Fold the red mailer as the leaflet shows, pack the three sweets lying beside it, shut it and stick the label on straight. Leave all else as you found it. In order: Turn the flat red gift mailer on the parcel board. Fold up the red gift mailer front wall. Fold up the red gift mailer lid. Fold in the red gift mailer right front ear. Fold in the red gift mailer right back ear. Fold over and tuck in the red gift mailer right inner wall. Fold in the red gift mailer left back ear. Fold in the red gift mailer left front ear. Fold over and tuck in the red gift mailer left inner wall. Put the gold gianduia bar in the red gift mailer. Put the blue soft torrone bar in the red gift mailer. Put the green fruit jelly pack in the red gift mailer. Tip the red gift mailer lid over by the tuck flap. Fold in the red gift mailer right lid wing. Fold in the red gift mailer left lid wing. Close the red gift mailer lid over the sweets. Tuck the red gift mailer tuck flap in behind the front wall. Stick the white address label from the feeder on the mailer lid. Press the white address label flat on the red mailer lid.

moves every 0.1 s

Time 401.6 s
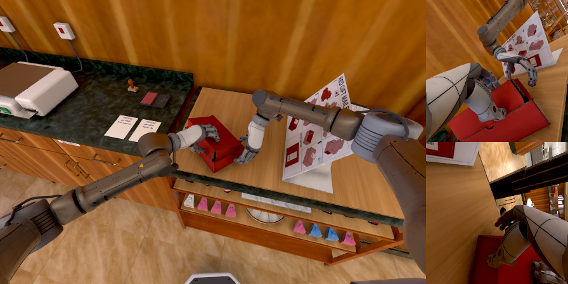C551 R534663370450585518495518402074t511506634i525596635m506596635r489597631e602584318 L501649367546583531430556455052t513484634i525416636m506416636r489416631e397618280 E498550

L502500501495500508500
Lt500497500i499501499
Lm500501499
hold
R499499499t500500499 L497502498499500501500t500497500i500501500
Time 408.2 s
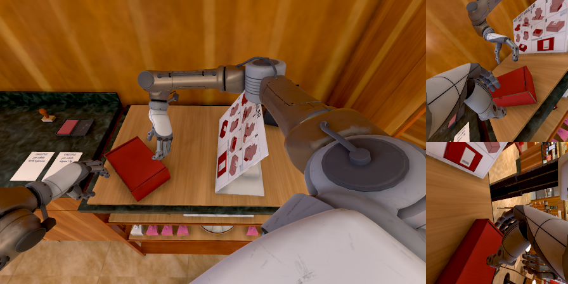C549 R450641363449585486553519417074t511505634i525596635m506596635r489597631e539571363 L412638322511595529465531411049t513482634i525416635m507416635r489416631e373603201 E463549

hold
hold
hold
hold
R510489502501512499500t500502500i500498500m500499500r500498500 L485487486499493500500
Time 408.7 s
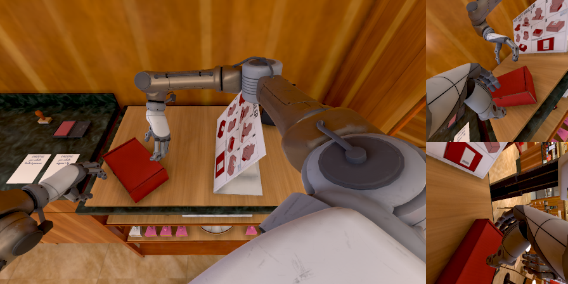C549 R448641363449585486554519418074t511505634i525596635m506596635r489597631e538571363 L412638321511595529466531411049t513482634i525416635m507416635r489416631e373603200 E462549

R519478506502524499500t501506500i500495500m500495500r500495500 L470474472499485500500
R525472506502528499500t501509500i500492500m500492500r500492500 L465468465499483500500
R525473506502528498500t502510500i500490500m500490500r500490500e542480501 L465468465498483501500
R523475507502528498500t502510500i500489500m500490500r500490500e536476500 L463470466498482501500
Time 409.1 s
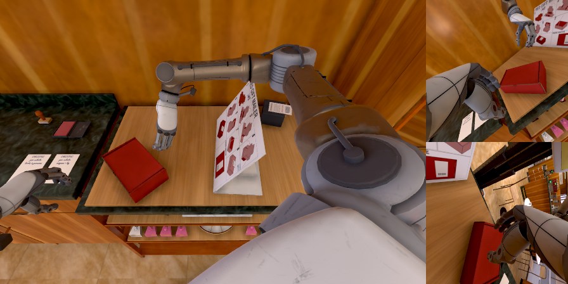C549 R457632367450586508520521404057t513514634i525587635m506588635r489589631e556564365 L397626309504596529487529405049t513482634i525416635m507416635r489416631e371599186 E462549

R520475509501528498500t500500501i500499500m500499500e533477498 L462471468498482500500
R520475509501528498500t500511499i499494499m500497499r500494500 L462470468498482500500
R520475508501528498500t500499500i500499500m500498500r500499500 L463470467498482500500
R521474507500528498500t500502500i500496500m500495500r500497500 L463470467498483500500
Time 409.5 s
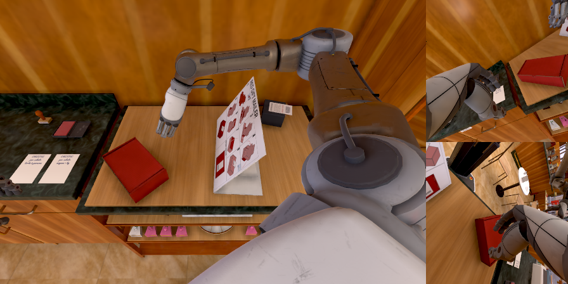C549 R467620372463587532474523406044t514521634i525581635m506582635r489581631e571553363 L379612293496596526516527405049t513482634i525416635m507416635r489416631e369590172 E462549

R521474507500528498500t500503500i500499500m500499500 L463469467498483500500
R521475508500528497500t502523495i499489498m500496499 L463469467498482499500
R520475509500528497500t500500501i500500501m500499500 L462469467498482499500
R519475509500528497500t499501500i500499500m500498500 L462470467498482500500
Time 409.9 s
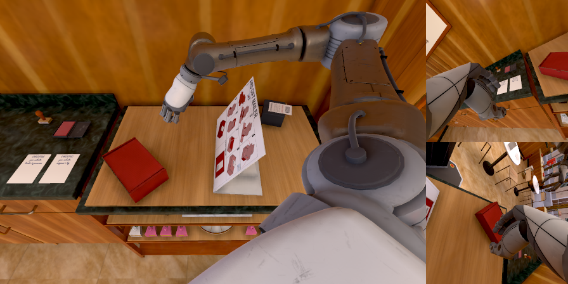C549 R477609377483589543439525425032t515529633i524576635m506579635r489579631e582545359 L362599279491597522540524412049t513482634i525416635m507416635r489416631e368577160 E462549

R519475509499528498500t498490502i501504501m500500501 L463470467498482500500
R520476510499528498500 L463469467498483500500
R521476511499528498500e511483493 L463468467498483499500
R521477511499528497500 L463469467499486499500
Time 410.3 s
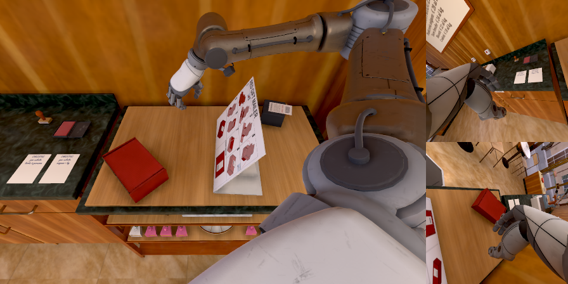C549 R486599382505589544414527456039t514523634i525578635m506579636r489579631e588538356 L345586266487598518561522424049t513482634i525416635m507416635r489416631e370562150 E462549

R522479511498528497500 L465472469499489500500
R523482511498528498500 L478482480
R524486513498528498500
R526490515498528498500 L500498499
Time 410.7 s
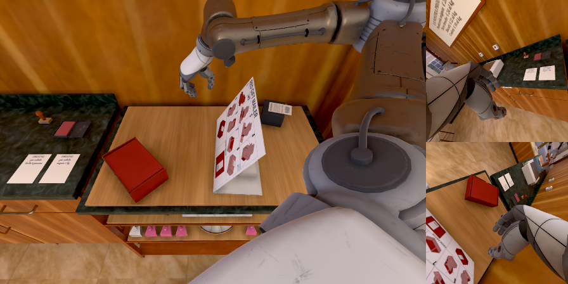C549 R497592387525590535405529493039t514523634i525578635m506579636r489579631e592533353 L337580259486598516566521428049t513482634i525416635m507416635r489416631e372553145 E462549

R527492516498528499500
R529494516498528499500
R530496515498528499500
R530497516498528499500
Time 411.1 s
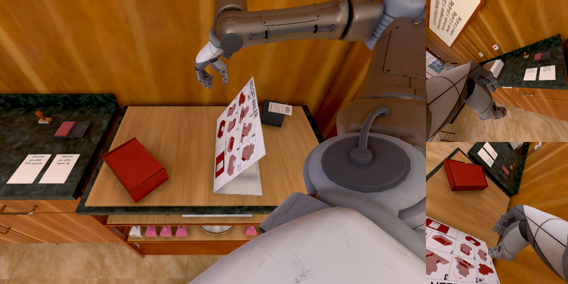C549 R509590394537591518410530532039t514523634i525578635m506579636r489579631e596531350 L337580259486598516566521428049t513482634i525416635m507416635r489416631e372553145 E462549

R531498517497528499500
R531500516497528500500
R531500517498528500500
R532499517498528500500
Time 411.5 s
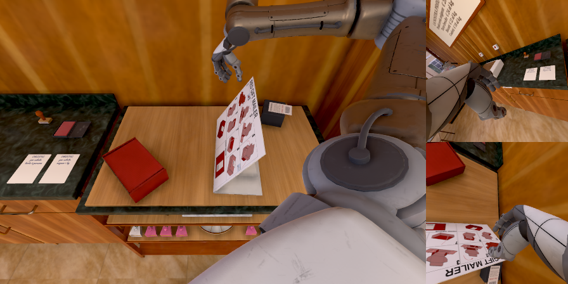C549 R521590400541591500428532561039t514523634i525578635m506579636r489579631e600530348 L337580259486598516566521428049t513482634i525416635m507416635r489416631e372553145 E462549

R532499516498528500500
R532499516498528501500
R532499516498528501500
R532500516498527501500
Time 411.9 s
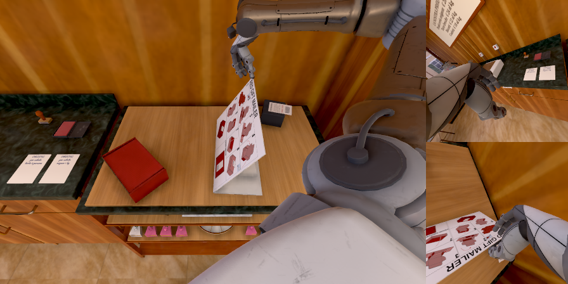C549 R536590407533591477464535586039t514523634i525578635m506579636r489579631e602529346 L337580259486598516566521428049t513482634i525416635m507416635r489416631e372553145 E462549

R532501516498527502500e501496498
R532502516499528502500
R532503515499528502500
R531506513499528502500
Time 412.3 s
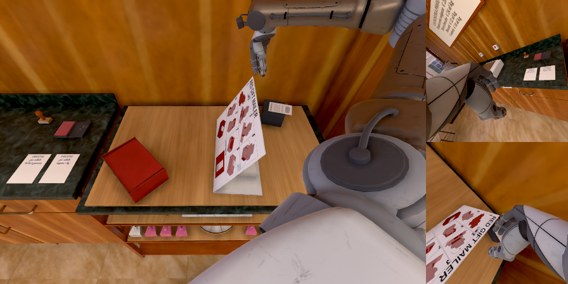C549 R549592414517591463501537593039t514523634i525578635m506579636r489579631e603528344 L337580259486598516566521428049t513482634i525416635m507416635r489416631e372553145 E462549

R530509513499528502500
R528512512500527502500
R527515511500527502500
R526518510500528502500
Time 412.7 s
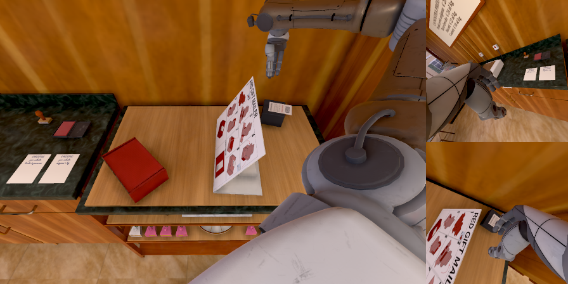C549 R560598419497591459537539584039t514523634i525578635m506579636r489579631e604529344 L337580259486598516566521428049t513482634i525416635m507416635r489416631e372553145 E462549

R525521510500528503500
R524522509501528503500
R525523508501528502500
R525524508501528502500
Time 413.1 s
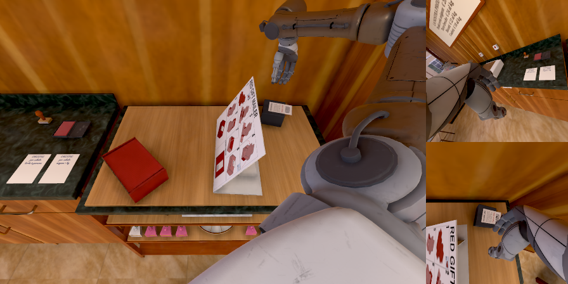C549 R570608424477591465567541562039t514523634i525578635m506579636r489579631e603533345 L337580259486598516566521428049t513482634i525416635m507416635r489416631e372553145 E462549

R523524508502528502500
R523524508502528502500
R523523507502527502500
R523523507502527502500
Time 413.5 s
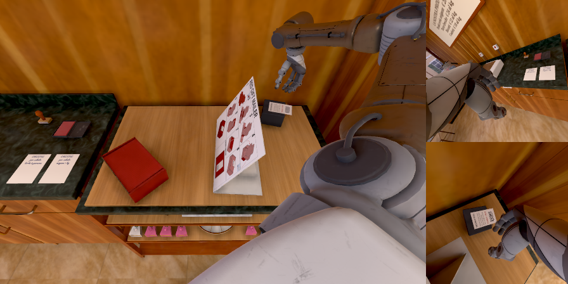C549 R579619428462590480585543530039t514523634i525578635m506579636r489579631e603537347 L337580259486598516566521428049t513482634i525416635m507416635r489416631e372553145 E462549

R522524507503528501500e494511506 L500500498500499500500
R522524507503528501500e493512507
R522524507503528501500e493514506
R523526507503526501500 L501499498
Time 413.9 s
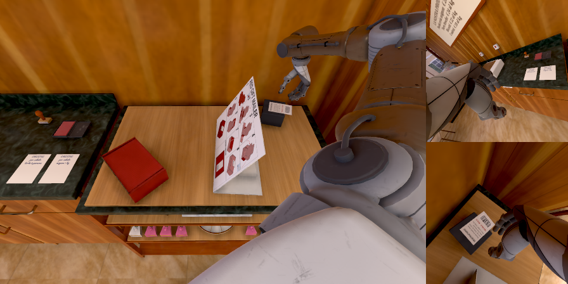C549 R588630433455589501589545495039t514523634i525578635m506579636r489579631e601542349 L337580259486598516566521428049t513482634i525416635m507416635r489416631e372553145 E462549

R524527508502523500500
R528532510502517500500
R529533513502510500500
R519522508501505500500
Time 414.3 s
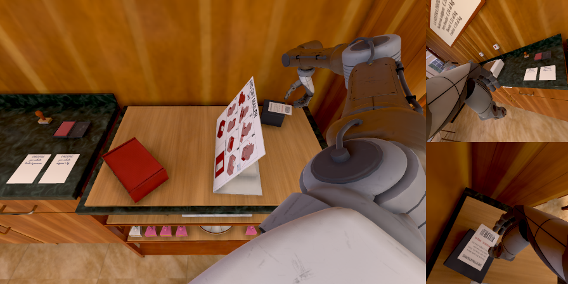C549 R599643438456589512585546476039t514523634i525578635m506579636r489579631e594554353 L337580259486598516566521428049t513482634i525416635m507416635r489416631e371553145 E462549

R507507502
hold
hold
hold
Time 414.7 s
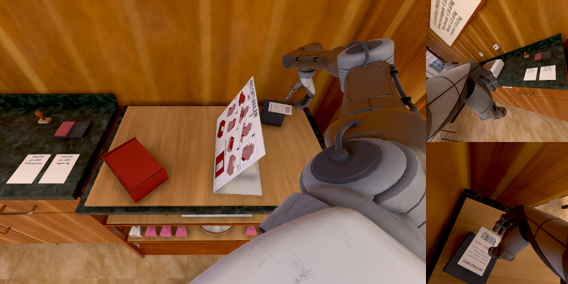C549 R600644438456589513586546475039t514523634i525578635m506579636r489579631e593556353 L338580259486598516566521428049t513482634i525416635m507416635r489416631e372553145 E462549

hold
R499499499 L499500499
R498499499 L499500498
hold
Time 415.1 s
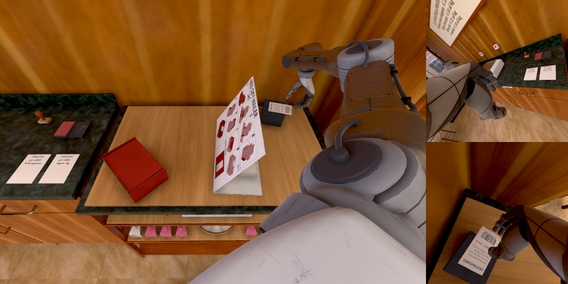C549 R600644438456589513586546476039t514523634i525578635m506579636r489579631e593556353 L337580259486598515567521428049t513482634i525416635m507416635r489416631e372553145 E462549

hold
hold
R502509499
R504520500
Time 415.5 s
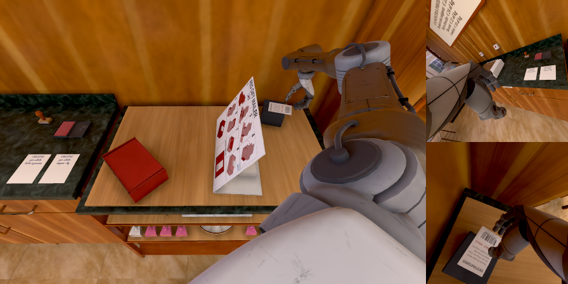C549 R600647439456589513586546476039t514523634i525578635m506579636r489579631e592558354 L337580259486598516566521428049t513482634i525416635m507416635r489416631e372553145 E462549

R504523501 L500500499
R503520500
R501516499
R499511498
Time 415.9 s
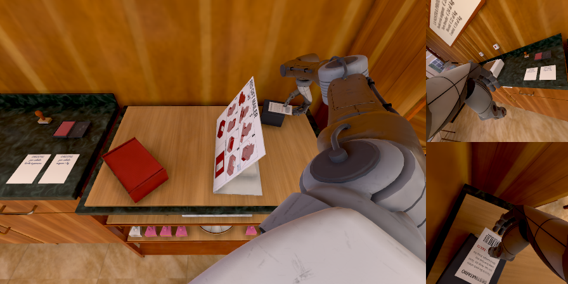C549 R601656439456589512586546476039t514523634i525578635m506579636r489579631e587566355 L337580259486598515566521428049t513482634i525416635m507416635r489416631e372553144 E462549

R499505498
hold
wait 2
Rt501505500i500496500m500496500r499497500
R500498499t501506500i500495500m500495500r499496500
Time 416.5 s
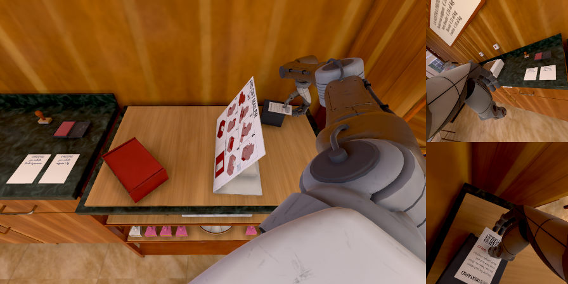C549 R601657439456589513586546476037t514524634i525577636m506578636r489578631e585568356 L337580259486598515566521428049t513482634i525416635m507416635r489416631e372553145 E462549

R500497499t501506500i500495500m500494500r500496500
Rt501505500i500495500m500494500r500496500
R499497498t501504500i500495500m500494500r500496500
Rt501504500i500495500m500494500r500496500
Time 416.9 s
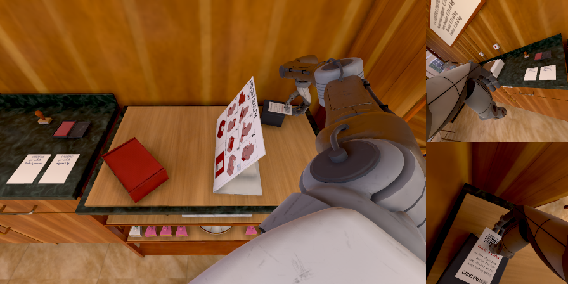C549 R601656440456589513586546476024t515531634i525571636m506571636r489573631e585568356 L337580259486598515566521428049t513482634i525416635m507416635r489416631e372553145 E462549

R500497498t501504500i500494500m500494500r500496500
Rt501504500i500494500m500494500r500496500
R500497498t501504500i500494500m500494500r500496500
R500497498t501504500i500494500m500494500r500496500
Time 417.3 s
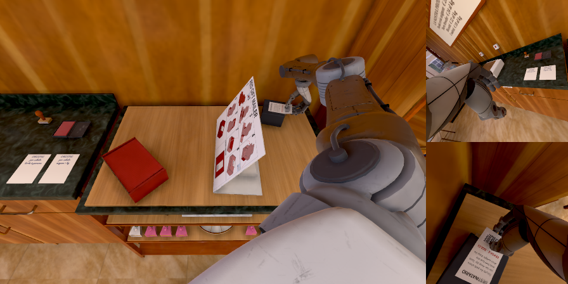C549 R601656439456589513586546476010t516536634i525563636m506562636r489567631e586567356 L337580259486598515567521428049t513482634i525416635m507416635r489416631e372553145 E462549

Rt501504500i500494500m500494500r500496500
R500497498t501504500i500494499m500495499r500496500
Rt500504499i499498499m500499499r500494500
R500498498t501509497i499496498m500499499r500492500
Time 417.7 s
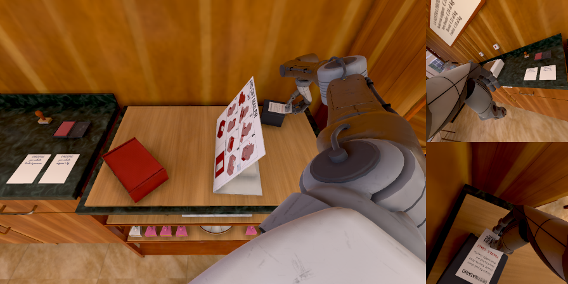C549 R601655440456589513586546476003t516538635i525557635m506556635r489562631e586567355 L337580259486598515566521428049t513482634i525416635m507416635r489416631e372553145 E462549

Rt501514494i498495497m500498498r500492500
Rt501513495i499495498
Rt501513496i499495498m500496498r500496500
Rt500512497
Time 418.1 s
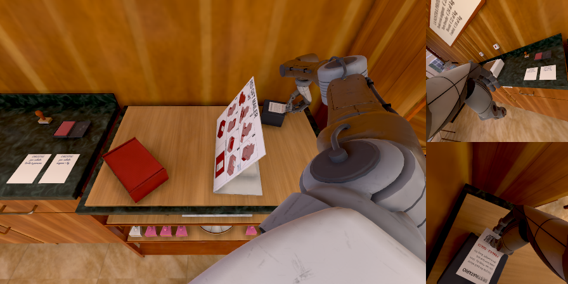C549 R601655440456589513586546476000t517541633i524556634m507556634r489554631e586567355 L337580259486598515567521428049t513482634i525416635m507416635r489416631e372553145 E462549

Rt500512496
R501499498t500512496
Rt500512496
Rt500512496
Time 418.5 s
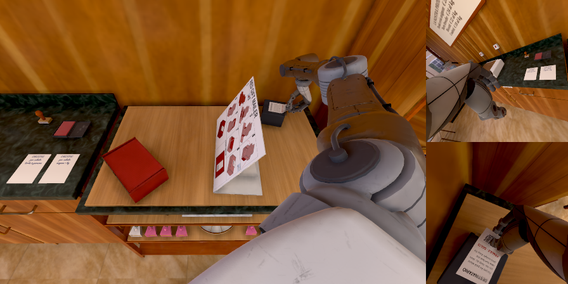C549 R601655440456589513585546476000t517541634i524556634m507556635r489552631e586566355 L337580259486598515567521428049t513482634i525416635m507416635r489416631e372553145 E462549

R501498498t500512496
R499492498t500512496
R497485499t500512496i499495499
R495480500t499511496m499496498
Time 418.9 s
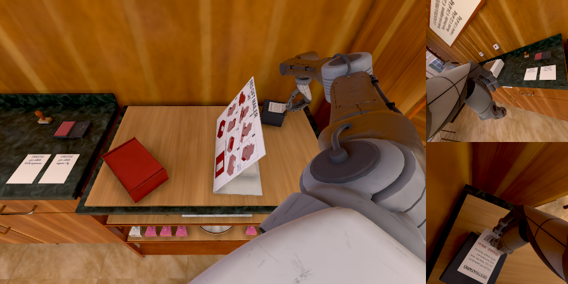C549 R600652440456589513586546476000t517543634i524556634m507556635r489552631e588564355 L337580259486598515566521428049t513482634i525416635m507416635r489416631e372553144 E462549

R492477500500500502500t499511496m499495498r500499500
R490474501501500504500t499511496i499495498e504482501
R488472502502499505500t499511496
R487468502502500505500t499511496
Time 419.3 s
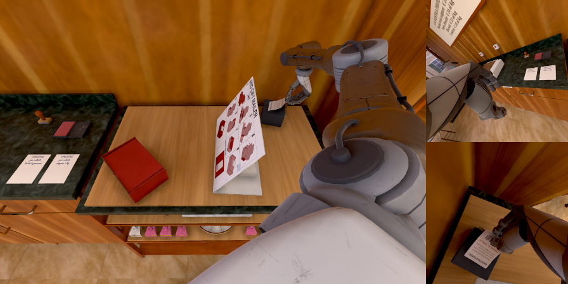C549 R596642441452587514584550477000t517543633i524556635m506555634r489551631e591556354 L337580259486598515566521428049t513482634i525416635m507416635r489416631e372553145 E462549

R487465501502500506500t499511496
R487462501502500508500t498511496
R488462502502500509500t498511496
R493475501t498511496
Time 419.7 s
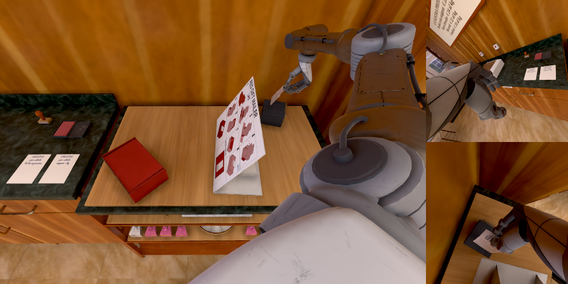C549 R591628442445582517579557478000t517543633i524556635m506555634r489551631e596547352 L337580259486598515567521428049t513482634i525416635m507416635r489416631e372553145 E462549

R497491499500499502500t498511496
R499499499t498511496
Rt498511496
Rt497511496
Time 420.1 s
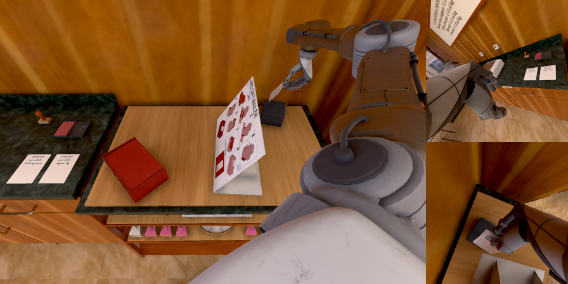C549 R589624443442580516577560479000t517543633i524556635m506555634r489551631e596547352 L337580259486598515567521428049t513482634i525416635m507416635r489416631e372553145 E462549

Rt497511496
R501498497t497511496
Rt497511496
Rt497510496
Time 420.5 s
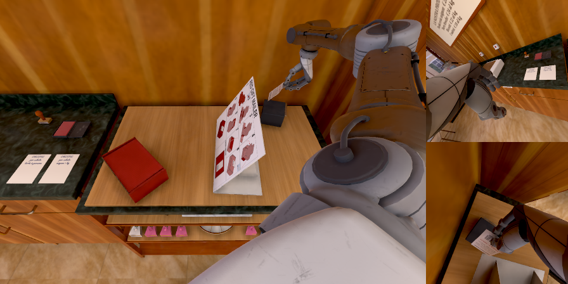C549 R589624443442580516577560479000t517543633i524556635m506555634r489551631e596546352 L337580259486598515566521428049t513482634i525416635m507416635r489416631e372553145 E462549

Rt496510496
Rt496511496
Rt496511496
R497486496500494501500t496511496
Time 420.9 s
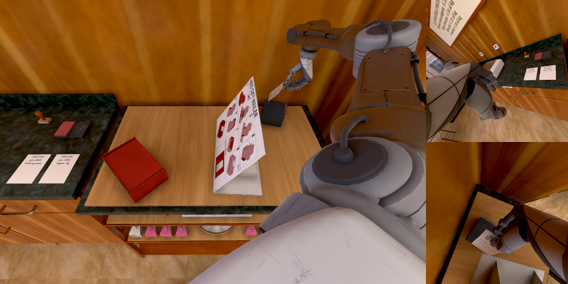C549 R589624443442580516577560479000t517543633i524555635m506555634r489551631e596546352 L337580259486598515567521428049t513482634i525416635m507416635r489416631e372553145 E462549

R491464493500483501500t496511496
R486447490500475501500t496511496
R484442488500472502500t495511496
R483442488500472502500t495511496
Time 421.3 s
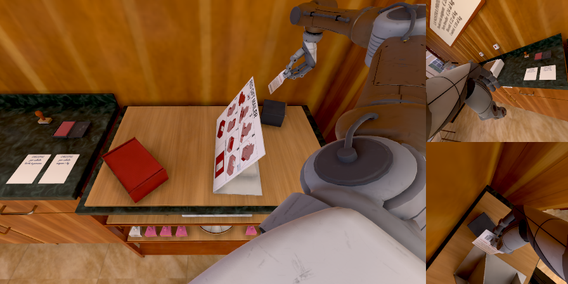C549 R584605439439579497579561504000t517543633i524555635m506555634r489551631e599538349 L337580259486598515566521428049t513482634i525416635m507416635r489416631e372553145 E462549

R482444489500472502500t495511496e496481501
R480448488499472502500t495511496i500496499e493483502
R477453487499472502500t495511496
R474460484499472502500t494511496
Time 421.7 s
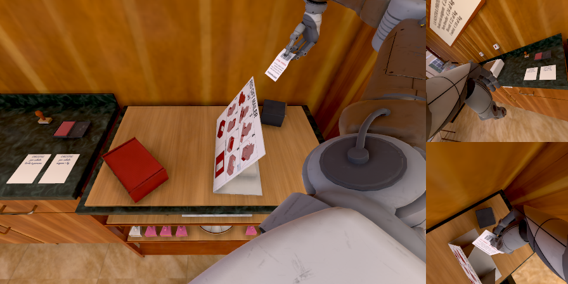C549 R576583433444578472569563535000t517543633i525556635m506555634r489551631e598530348 L337580259486598515567521428049t513482634i525416635m507416635r489416631e372553145 E462549

R470467482498471502500t494511496
R465476479498472502500t494511496
R460485477498472502500t494511496
R457492475498472502500t494511496
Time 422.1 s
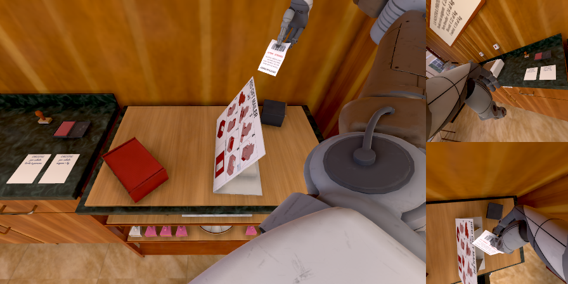C549 R561572424459576449548565559000t517543633i525556635m506555634r489551631e597528349 L337580259486598515567521428049t513482634i525416635m507416635r489416631e372553145 E462549

R453497474498472502500t494511496
R451501472498472501500t494511496m500497499
R450503471498472501500t494511496e486501509
R449503470498472501500t494511496
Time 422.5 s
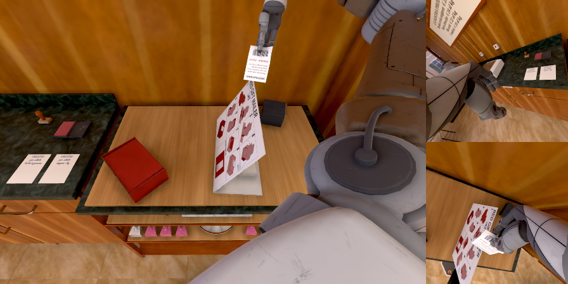C549 R542572412484574435519567572000t517543633i525556635m506555635r489551631e593528351 L337580259486598515567521428049t513482634i525416635m507416635r489416631e372553145 E462549

R448503469498472501500t494511496m500496498
R448504470497472500500t494511496
R448504470497472500500t494511496
R448504469498473500500t494511496
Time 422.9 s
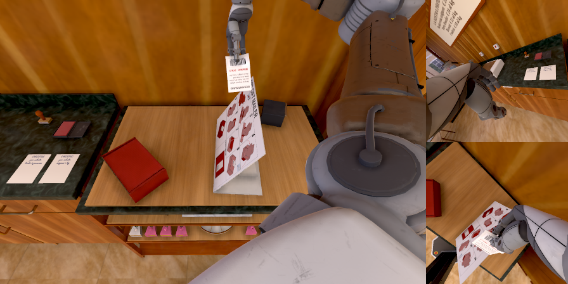C549 R520574399513572432488570571000t517543633i525556635m506555635r489551631e584530357 L337580259486598515567521428049t513482634i525416635m507416635r489416631e372553145 E462549

R448504468498473500500t494511496e465507515
R448505467498472500500t494511496e460506515
R448505467498472500500t494511496e457502513
R449506467498473500500t494511496e454498511
